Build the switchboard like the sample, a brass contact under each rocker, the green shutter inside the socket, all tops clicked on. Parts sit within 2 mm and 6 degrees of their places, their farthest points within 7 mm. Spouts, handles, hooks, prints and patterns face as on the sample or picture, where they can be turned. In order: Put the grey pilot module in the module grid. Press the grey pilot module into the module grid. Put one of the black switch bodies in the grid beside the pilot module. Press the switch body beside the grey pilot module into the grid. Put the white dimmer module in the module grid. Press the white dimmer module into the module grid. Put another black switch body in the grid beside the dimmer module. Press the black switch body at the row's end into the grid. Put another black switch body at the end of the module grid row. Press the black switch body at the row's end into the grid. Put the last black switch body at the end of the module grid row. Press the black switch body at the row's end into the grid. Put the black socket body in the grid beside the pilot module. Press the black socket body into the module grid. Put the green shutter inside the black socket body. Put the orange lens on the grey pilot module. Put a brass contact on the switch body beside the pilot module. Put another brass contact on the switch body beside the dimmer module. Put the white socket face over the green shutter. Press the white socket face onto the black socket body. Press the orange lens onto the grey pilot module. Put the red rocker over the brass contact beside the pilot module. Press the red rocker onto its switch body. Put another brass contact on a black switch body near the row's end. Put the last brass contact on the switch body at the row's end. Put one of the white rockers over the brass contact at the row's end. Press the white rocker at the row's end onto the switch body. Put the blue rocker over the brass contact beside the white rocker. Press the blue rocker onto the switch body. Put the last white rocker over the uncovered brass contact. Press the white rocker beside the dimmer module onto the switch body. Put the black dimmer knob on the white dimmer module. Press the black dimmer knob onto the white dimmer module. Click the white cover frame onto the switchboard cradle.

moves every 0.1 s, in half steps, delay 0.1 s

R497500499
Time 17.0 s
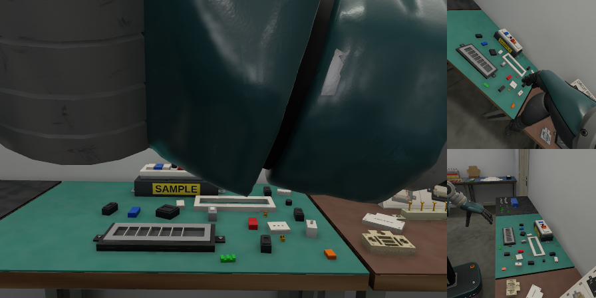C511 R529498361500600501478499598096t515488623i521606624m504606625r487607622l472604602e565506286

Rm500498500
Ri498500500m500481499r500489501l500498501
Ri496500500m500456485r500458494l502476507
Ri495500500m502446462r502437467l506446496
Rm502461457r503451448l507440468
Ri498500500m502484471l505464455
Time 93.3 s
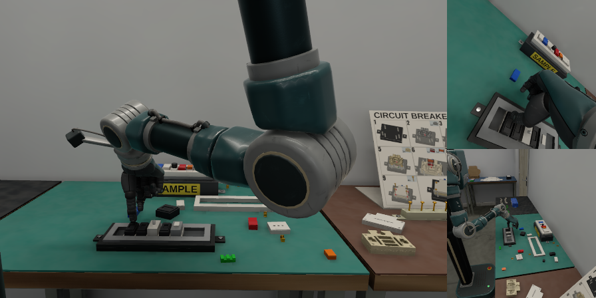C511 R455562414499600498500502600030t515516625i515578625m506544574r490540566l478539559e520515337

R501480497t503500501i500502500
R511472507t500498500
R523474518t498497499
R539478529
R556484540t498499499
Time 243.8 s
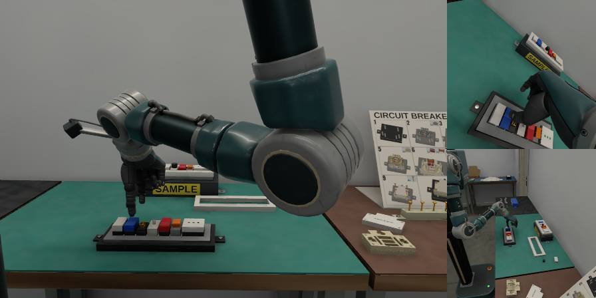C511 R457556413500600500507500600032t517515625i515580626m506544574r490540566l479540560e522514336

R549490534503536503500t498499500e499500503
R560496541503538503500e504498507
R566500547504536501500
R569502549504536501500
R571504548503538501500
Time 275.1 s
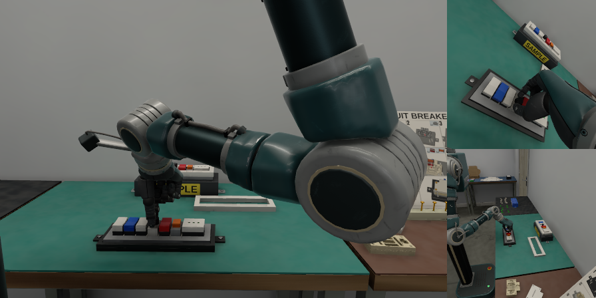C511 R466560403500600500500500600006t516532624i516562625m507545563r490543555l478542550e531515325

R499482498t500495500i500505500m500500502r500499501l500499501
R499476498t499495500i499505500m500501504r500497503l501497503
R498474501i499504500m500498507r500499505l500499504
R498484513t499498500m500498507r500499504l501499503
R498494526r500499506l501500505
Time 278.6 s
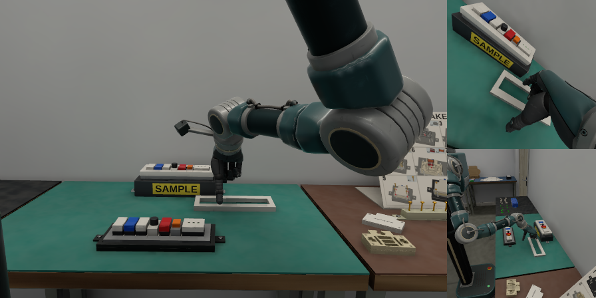C511 R503560445499600500500500600064t515493624i515600625m507543574r490541566l478539560e543504348

R538512538
R525514523501500497500
R513512513
R503508503
hold
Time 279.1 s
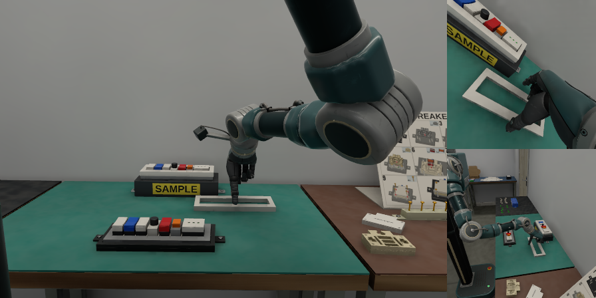C511 R509563452500600500499500600064t515493625i515600625m507543574r490541566l478539560e543503352

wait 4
R497498497
hold
hold
hold
R499508496500498500500
R499518496
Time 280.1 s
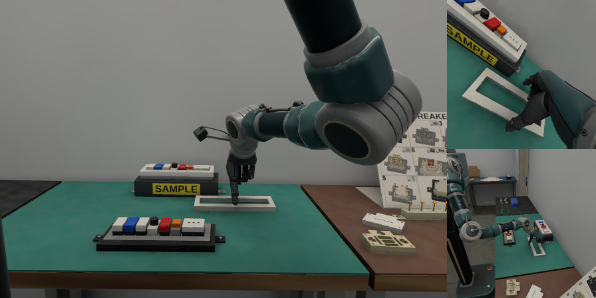C511 R509563451500600500499500600064t515493624i515600625m507543574r490541566l478539560e543503351

R497520497
R497516497
R499512498
R499508498
hold
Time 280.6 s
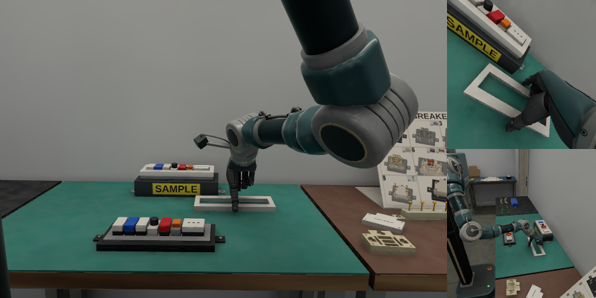C511 R509568451500600500499500600064t515493624i515600625m507543574r490541566l478539560e542504351

R497500499
Rt500502500i500499500
Rt500504500i500497500
Rt500504500i500498500
Rt500504500i500501499
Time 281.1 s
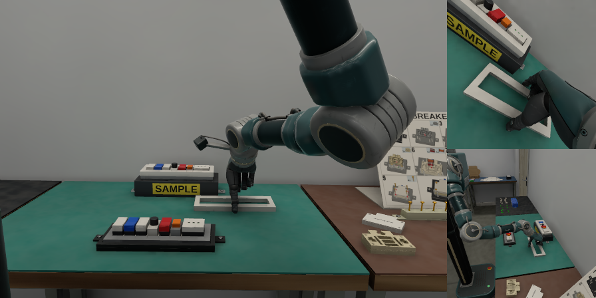C511 R509569451500600500499500600058t515496625i515595627m507543574r490541566l478539560e542504351

Rt500504500
Rt500504500
Rt500502500i500505499
Rt500508501i500498500m500501498r500500499l500500498
Rt500515501i500490501m500500497r500500497l501500497
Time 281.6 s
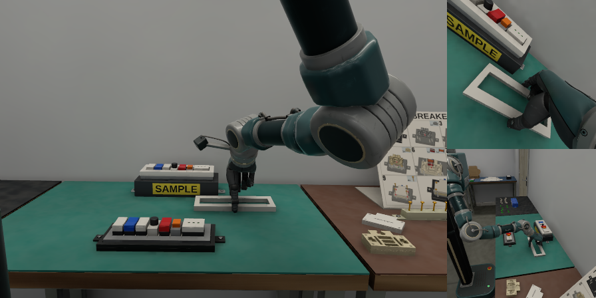C511 R509569451500600500499500600054t515500625i515596627m507543574r490541566l478539559e542504351

Rt500516501i500486502m500500497
Rt501516500i501486502m500500497r500500497l501501497
Ri501485501m500500497r500500497
Rm500500497l500500498
Ri500486501m500500497r500500497l500500498
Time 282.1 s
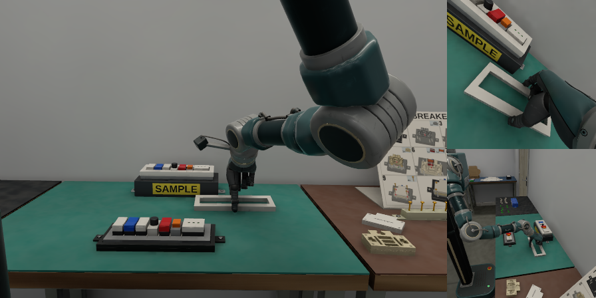C511 R509569451500600500499500600049t515504625i515593627m507543569r490540561l479540555e542504351

Rm500500497l500500498
R497496497t500515500m500500497r500501497l500501498
R493488492
R489478485m500501498r499501498l500501499
R475474470
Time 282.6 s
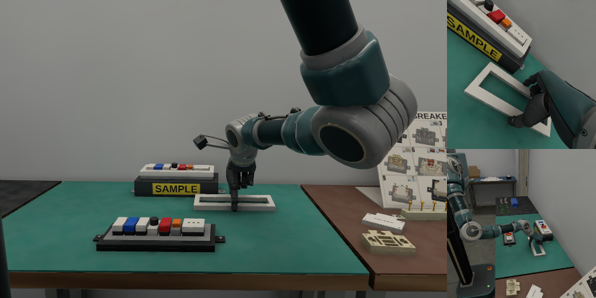C511 R508567450500600500499500600049t515504625i515594627m507544565r491541557l479541552e542504350

R461474454
R446472434498500501500m500501499r500502499l500501499
R438470422e506508460
R432470415e501510460
R432470415e493514460
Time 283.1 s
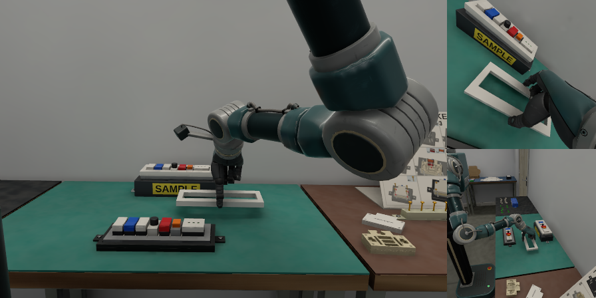C511 R496560435500600500499500600050t515504625i515594627m507545563r490543556l478542551e543506340

R430470416e487516462
R430472416498500501500e482516464
R432482417e477518463
R436494422e473520463
R446502434497502499500e475516468
